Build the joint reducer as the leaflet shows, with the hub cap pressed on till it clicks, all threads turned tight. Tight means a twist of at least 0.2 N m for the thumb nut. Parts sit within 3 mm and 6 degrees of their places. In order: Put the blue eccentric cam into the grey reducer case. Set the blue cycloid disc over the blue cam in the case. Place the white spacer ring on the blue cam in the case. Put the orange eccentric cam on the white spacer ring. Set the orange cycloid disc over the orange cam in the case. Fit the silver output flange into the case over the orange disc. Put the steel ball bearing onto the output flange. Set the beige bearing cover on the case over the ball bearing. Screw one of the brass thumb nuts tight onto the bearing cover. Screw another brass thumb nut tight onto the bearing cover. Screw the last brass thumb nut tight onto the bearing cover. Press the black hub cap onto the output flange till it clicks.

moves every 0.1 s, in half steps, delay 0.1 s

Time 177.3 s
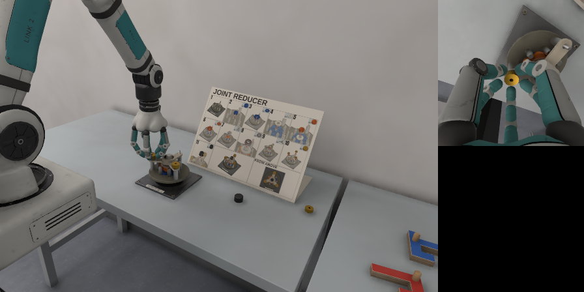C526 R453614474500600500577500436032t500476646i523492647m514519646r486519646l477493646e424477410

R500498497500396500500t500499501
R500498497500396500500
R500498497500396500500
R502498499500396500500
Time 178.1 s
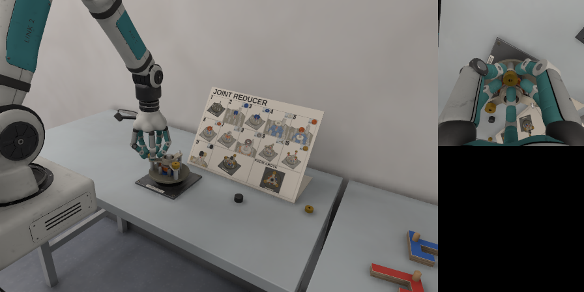C526 R453614474500600500570500571034t500475647i524492647m514520647r486520646l477493646e423477410

R500498497500396500500
R500498497500396500500
R502498499500396500500
R502498499500396500500
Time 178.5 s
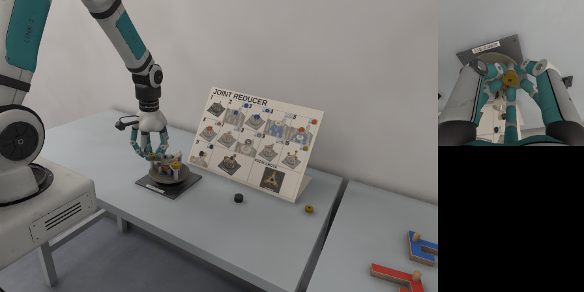C526 R453614474500600500499500600034t500475647i524492647m514520647r486520646l477493646e423477410

R500500497500396500500
R500498497500396500500
R500498497500396500500
R500498497500396500500
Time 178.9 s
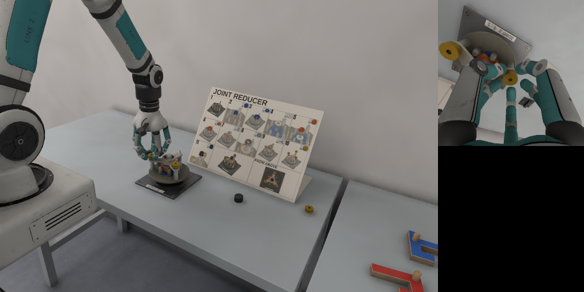C526 R453614474500600500428500569034t500475647i524492647m514520647r486520646l477493646e424477410

R502498496500396500500
R500498497500396500500
R500498497500396500500
R500500497500396500500
